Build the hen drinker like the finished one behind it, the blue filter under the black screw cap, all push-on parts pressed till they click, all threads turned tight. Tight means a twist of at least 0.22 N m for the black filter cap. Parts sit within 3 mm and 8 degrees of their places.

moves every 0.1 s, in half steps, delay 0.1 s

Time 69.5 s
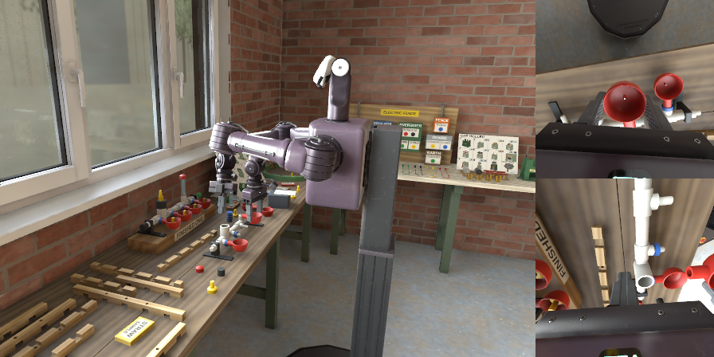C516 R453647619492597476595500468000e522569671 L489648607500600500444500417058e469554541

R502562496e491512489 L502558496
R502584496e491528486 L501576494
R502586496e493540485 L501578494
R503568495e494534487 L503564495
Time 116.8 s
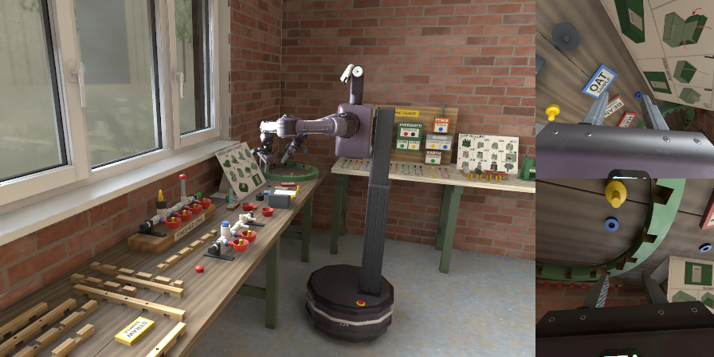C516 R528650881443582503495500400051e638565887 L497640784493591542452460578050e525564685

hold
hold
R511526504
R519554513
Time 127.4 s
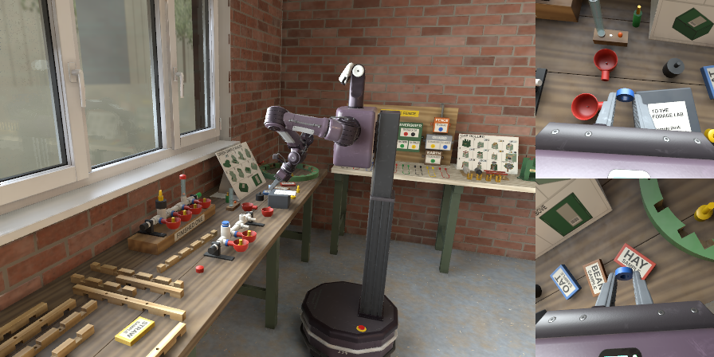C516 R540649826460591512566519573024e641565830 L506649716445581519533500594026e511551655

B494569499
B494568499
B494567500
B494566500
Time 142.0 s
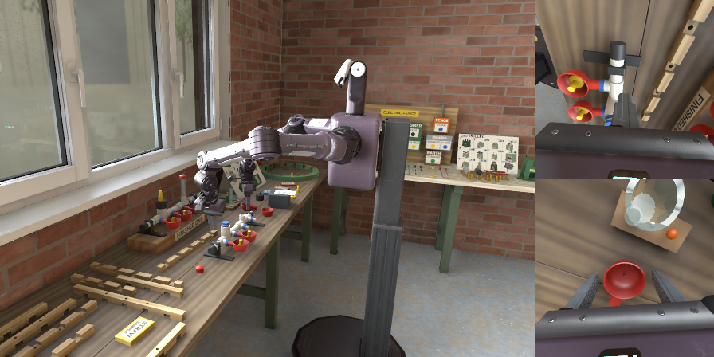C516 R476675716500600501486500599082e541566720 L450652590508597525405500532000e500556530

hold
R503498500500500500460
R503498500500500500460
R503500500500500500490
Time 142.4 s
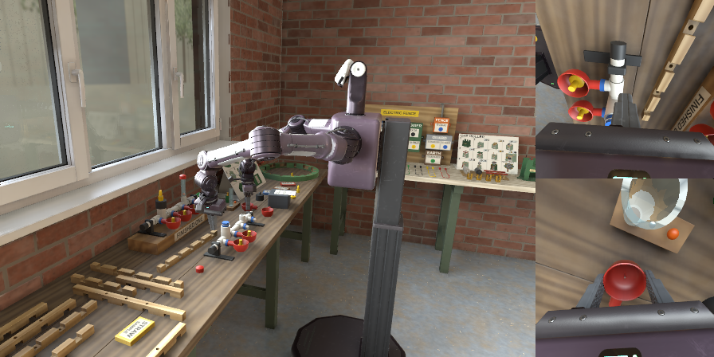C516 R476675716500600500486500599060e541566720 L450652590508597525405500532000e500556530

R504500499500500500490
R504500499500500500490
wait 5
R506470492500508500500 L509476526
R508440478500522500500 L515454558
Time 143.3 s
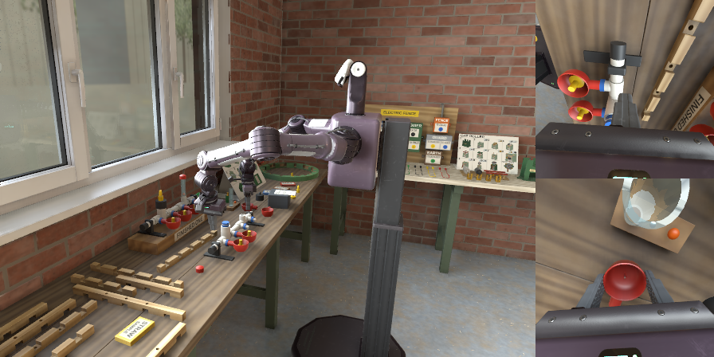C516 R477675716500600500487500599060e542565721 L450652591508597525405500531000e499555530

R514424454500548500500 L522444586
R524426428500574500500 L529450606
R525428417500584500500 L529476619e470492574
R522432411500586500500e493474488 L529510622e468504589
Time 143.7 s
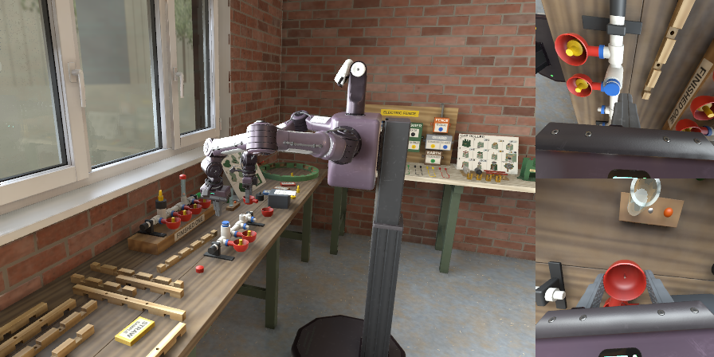C516 R479661706499600500521500598060e545560724 L454642608508597525405500532000e497552537

R524444407499588498500e482464476 L525554604500502500500
R526456400499588498500e477462467 L521588581
R527472395500588500500e474468459 L517602561
R529482390500588500500e470484455 L514598548
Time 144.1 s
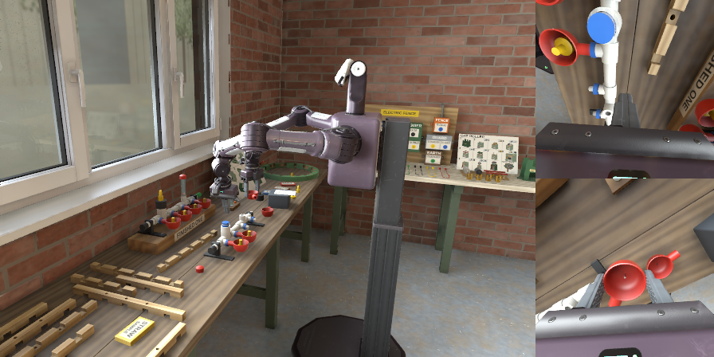C516 R484648685500600500577500564060e543553721 L459652631509597524405500533000e491557555

R530490389499588498500e468494452 L510574534
R532496388499590498500e463496440 L507548520
R532500385500590500500e464502439 L502522509
R529502388500588500500e467500432 L503506500
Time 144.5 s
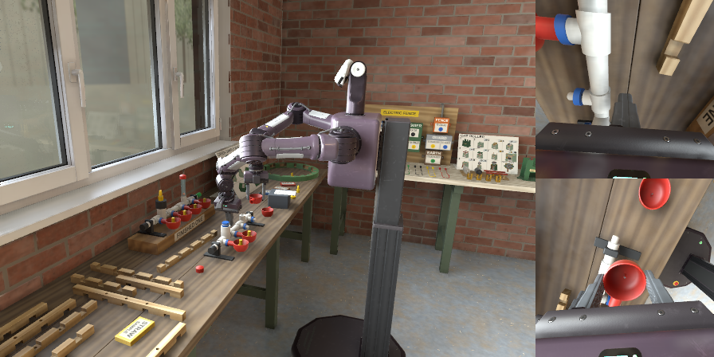C516 R489646661500600500600500501060e537550711 L461669640509597524405500533000e490567565

R528510396500588500500e468512430
R525520409498590501500e474514438
R521538428498588501500e478530445
R516554445498588501500e481554456
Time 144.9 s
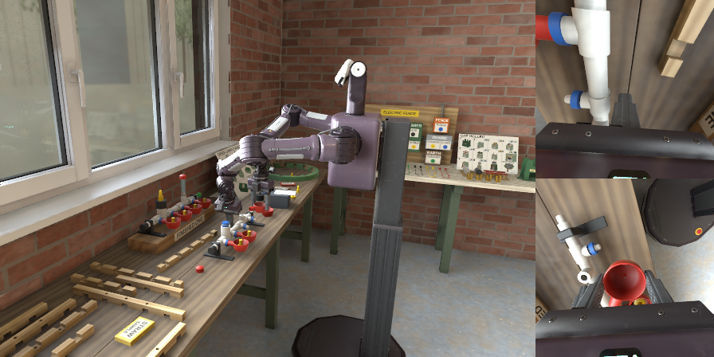C516 R495648637500600500578500438060e530551696 L462670640508597524405500532000e490568565

R511568463498582501500e487570469
R506572479498574501500e491568479
R506560492500556500500e497554487
R504542499500536500500e502538496
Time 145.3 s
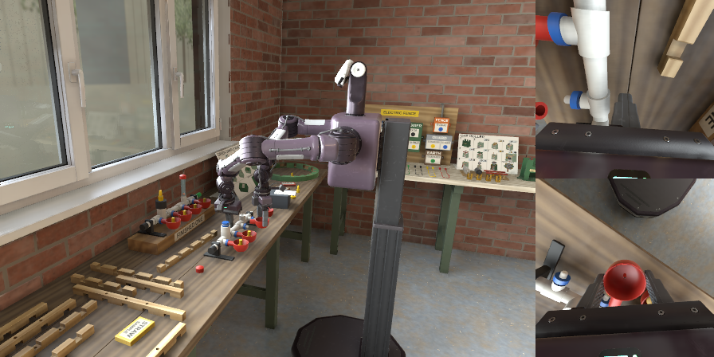C516 R497663628500600500527500404060e527564688 L461670640508597524405500533000e490568565

R504520502498518501500e501518502
R501504502
hold
hold
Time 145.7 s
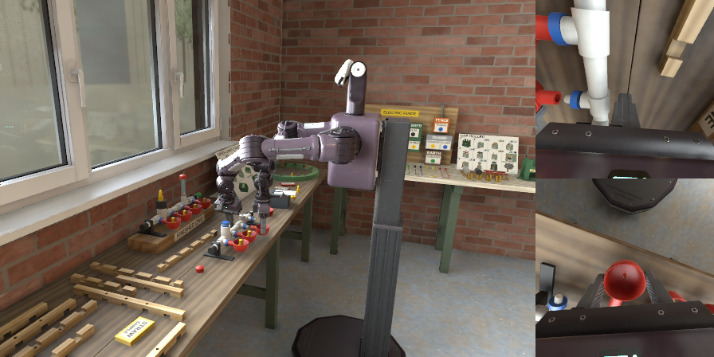C516 R497669627500600500510500401060e527569688 L462670640508597524405500532000e490568565

hold
hold
R503498503
hold
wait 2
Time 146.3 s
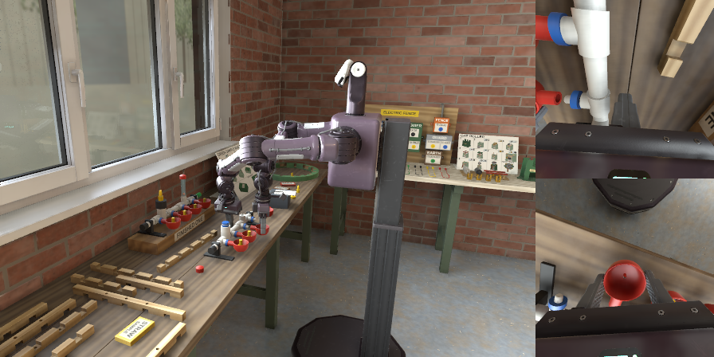C516 R497669628500600500510500401060e527569688 L462670640508597524405500533000e490568565

R491498505 L512498498
R479498509 L522498495
R478498511 L517498496
R479498509
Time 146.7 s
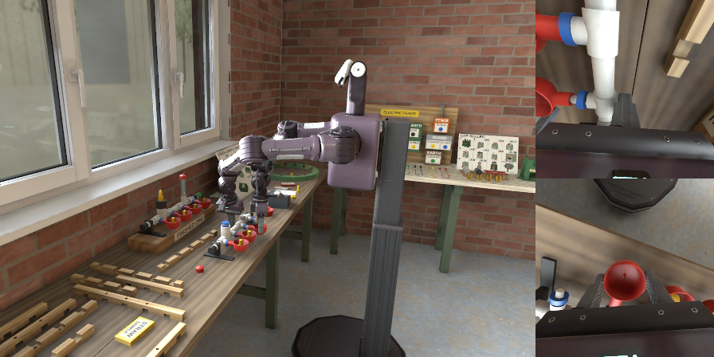C516 R494669629500600500510500401060e527569688 L464670639508597524405500533000e490568564

R489498506500500500500
hold
R501498502
hold
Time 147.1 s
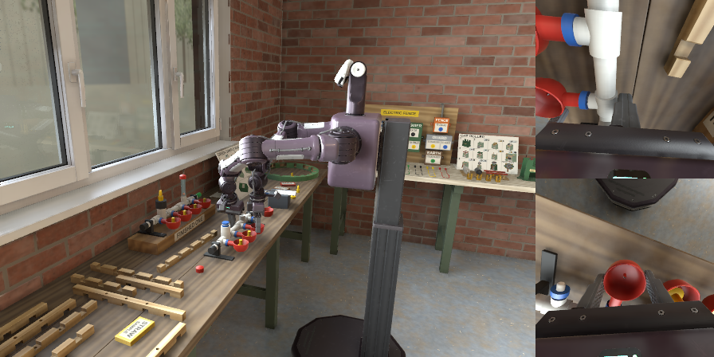C516 R491669630500600500511500401060e526569687 L464670639508597524405500532000e490568563

hold
hold
Le500514503
Le500520503
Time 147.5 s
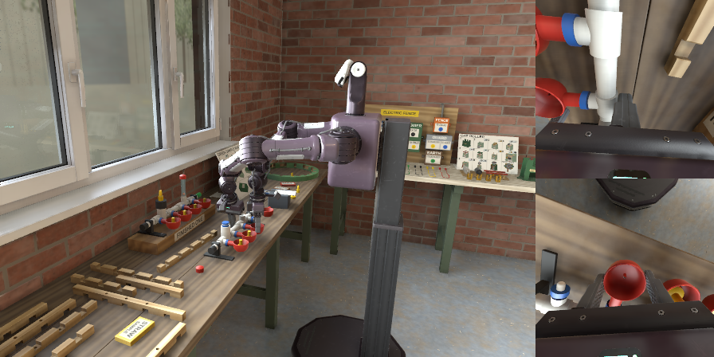C516 R491669630500600500511500401060e526569687 L464670639508597524405500533000e490568563

Le503524497
R495498504 L509498498
R487498506 L520500496
R479498509 L525498495
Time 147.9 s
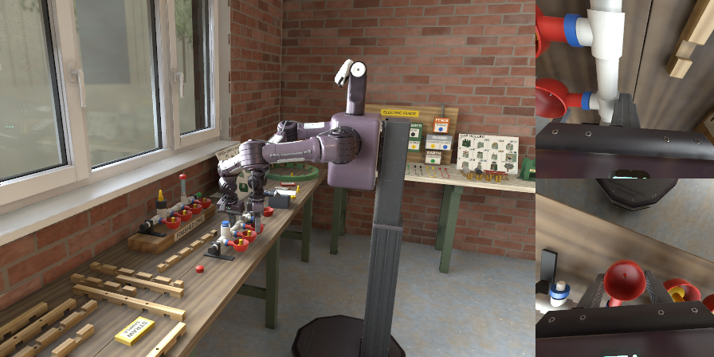C516 R491669630501600500511500401060e526569687 L465670639507597525405499532000e490572561

R471498512 L533498493
R469498513 L536498493
hold
hold
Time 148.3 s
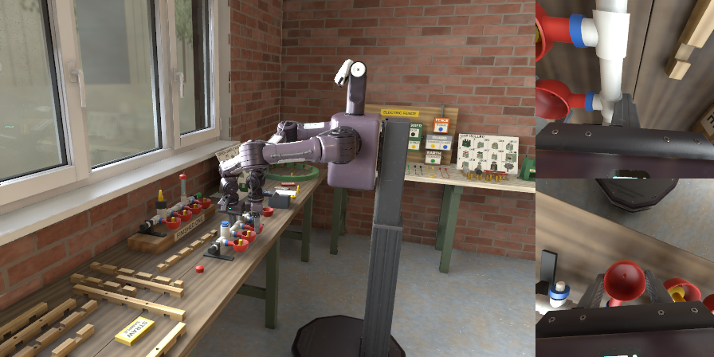C516 R490669630502600500512500401060e526569686 L465670638505597525405497531000e491572559

hold
hold
hold
hold
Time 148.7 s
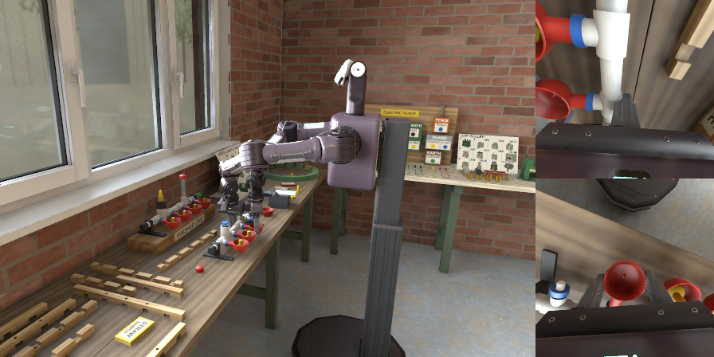C516 R490669630502600500512500401060e526569686 L465670638505597525405497531000e491571559

hold
R486498509 L520498499
R498498504500502503513 L508498501
R500498503 L504496499
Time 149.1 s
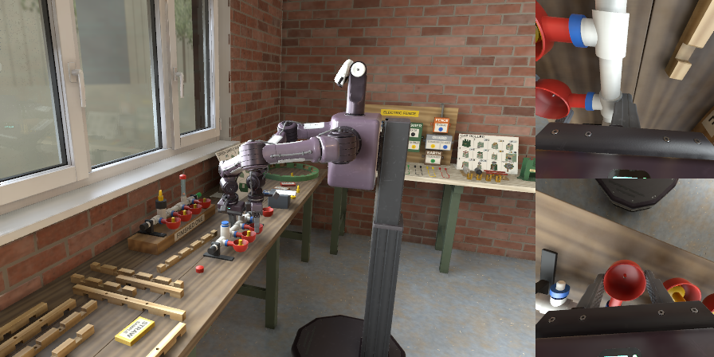C516 R490669630502600499511499401060e526569686 L465670638506597525405498532000e491572560

hold
L507496499
hold
hold
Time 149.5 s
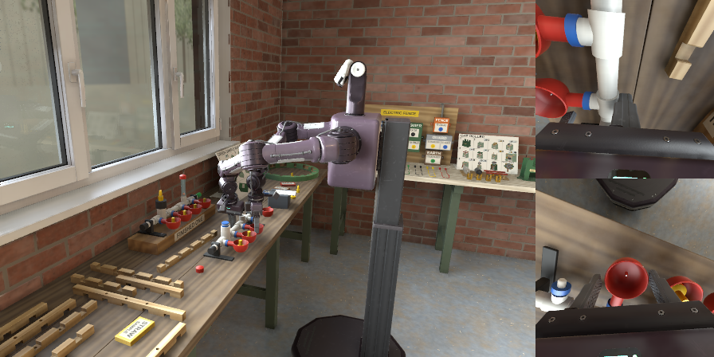C516 R490669630501600500511500401073e526569686 L465670638508597525405499532000e490572560

L503496500
R504498502 L496486501
R505492503 L488472502499498498500
R508466506 L487458485493494501500
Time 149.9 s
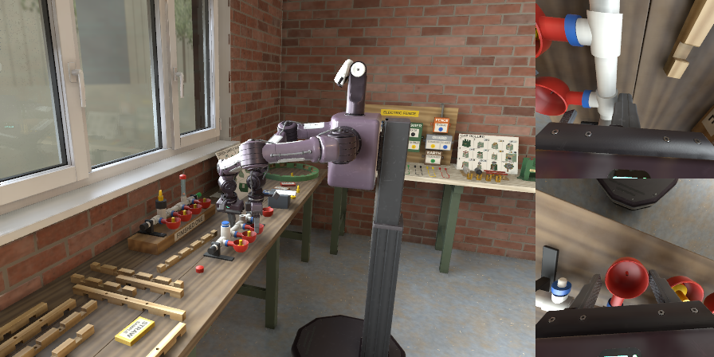C516 R490668630500600500511500401073e526569687 L463667638508597524405500532000e490570561

R517442517500500500461e505464527 L490446459486488502500
R542442548e514458564 L487438428481482503500
R570454577 L482432406478478502540
R582468593 L482434403477478504540
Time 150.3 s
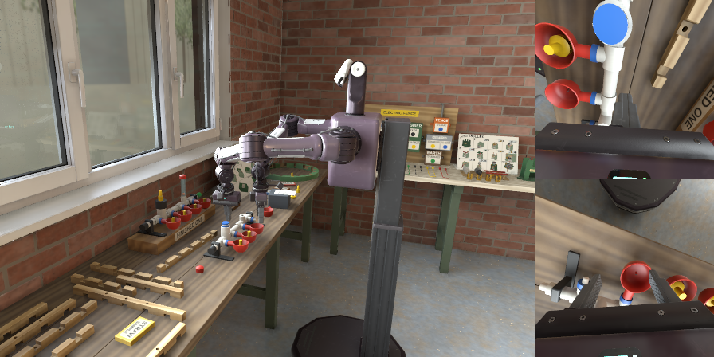C516 R496658637500600500511500401069e528562695 L460656626505599514402502522000e491564556

R585476599 L485442413478480505540e509448474
R581480594e561482595 L489456434485486504540e510442487
R573482582e562482581 L493470457490490503540e506458501
R556486560 L498486478493494501540e501482510
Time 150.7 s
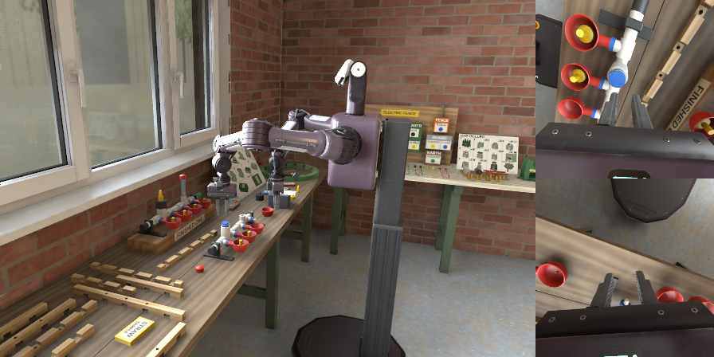C516 R514653658500600499511499401034e540558718 L456645609500600502400500508028e493553549

R536492540 L502496493497500500533
R518498519 L502500499
R507498505
hold
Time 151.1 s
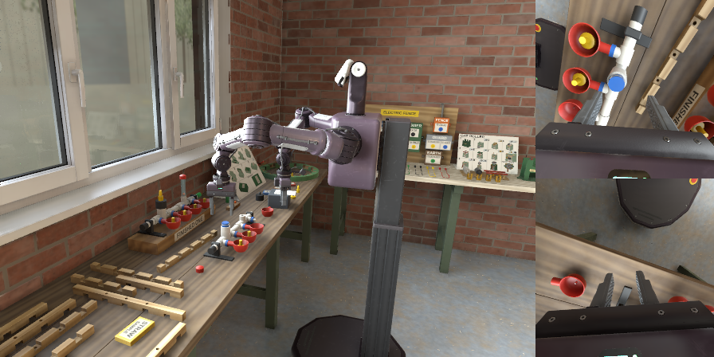C516 R521651665500600500511500401034e549557728 L455644608500600500400500507068e493550549

hold
hold
hold
B500498500
B501492500
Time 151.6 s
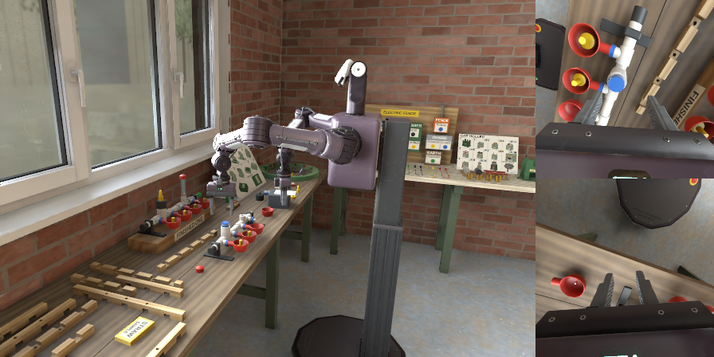C516 R521651665500600500511500401034e549557728 L456644608500600500400500507068e493550549

R501500502 B502483500
B503473500
B504464500
R505500506 B505457500
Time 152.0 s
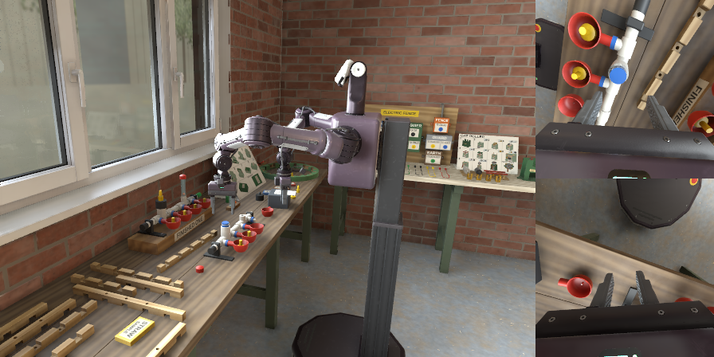C516 R522651671501600500511500401034e551557735 L457644613500600500400500507068e495550556

B506451500
B506446500
B506442500
B507439500
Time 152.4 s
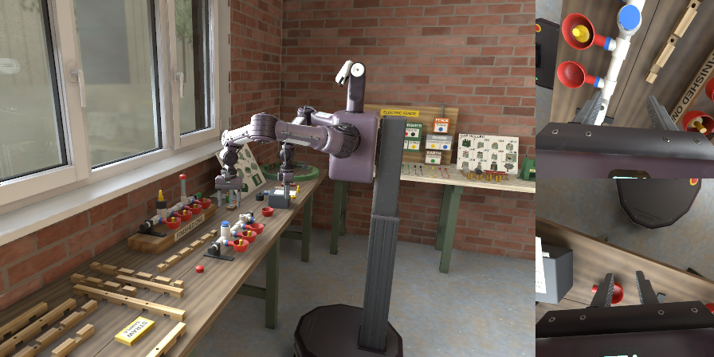C516 R527651696501600500511500401034e556557762 L462644639500600500400500507068e500550583

B507436500
B507435500
B507436500
B508437500
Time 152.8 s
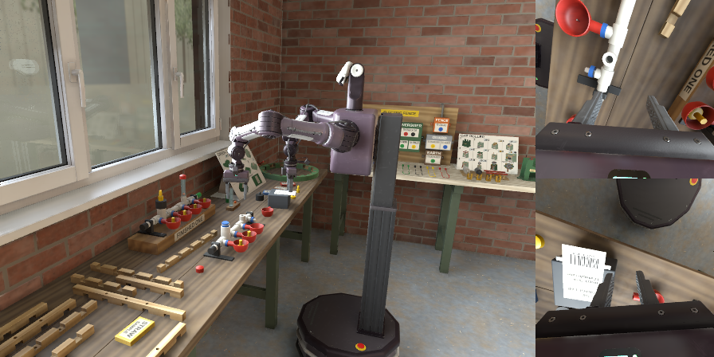C516 R533651721501600500511500401034e561557784 L467644664500600500400500507068e505550604

B507440500
B506445500
B505451500
B505457500
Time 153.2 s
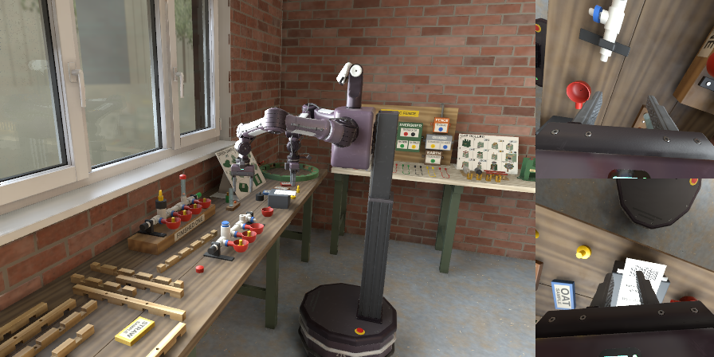C516 R538651748501600500511499401034e566557810 L473644691500600499400500507068e510550631

B504464500
B503472500
B502481500
B502489500
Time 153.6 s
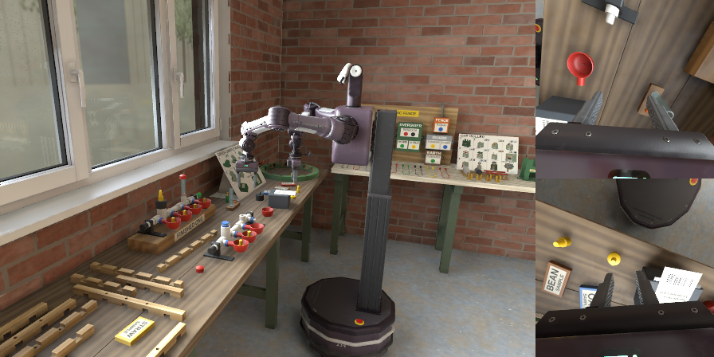C516 R542651764500600499511499401034e569557826 L476644707500600499400500507068e514550647

hold
hold
hold
hold
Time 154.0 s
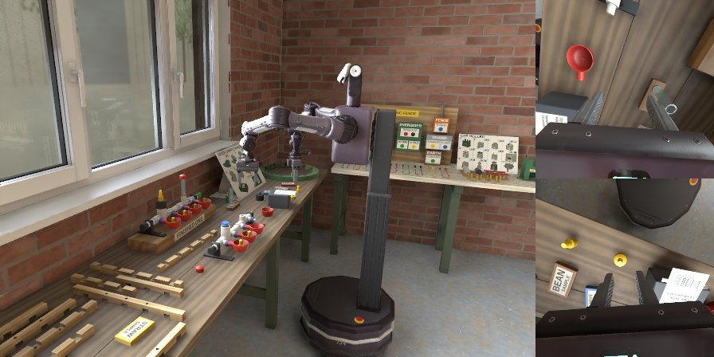C516 R542651767501600500511500401034e570557829 L476644709500600500400500507068e514550650

hold
hold
hold
hold
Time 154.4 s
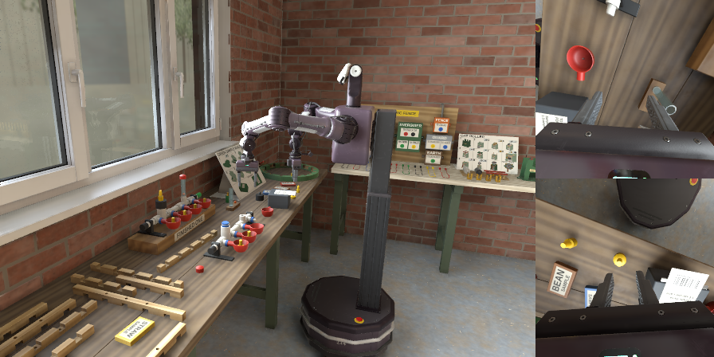C516 R542651767501600500511500401034e570557829 L476644709500600500400500507068e514550650

hold
R501528504
R498556510
R497572513
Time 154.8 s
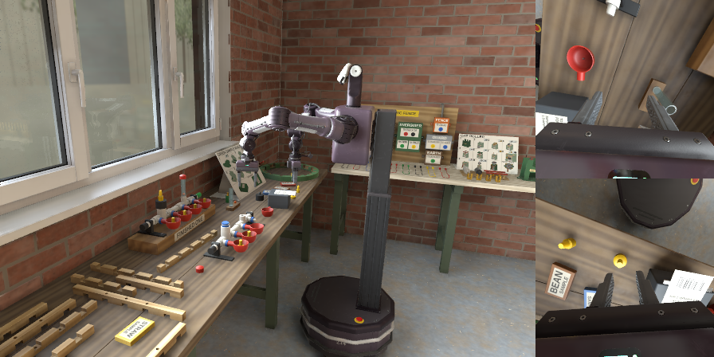C516 R542656767501600500511500401034e570558829 L477644709500600500400500507068e514550650

R497574513
R499560508
R501540504500500503466e496516495
R501520502
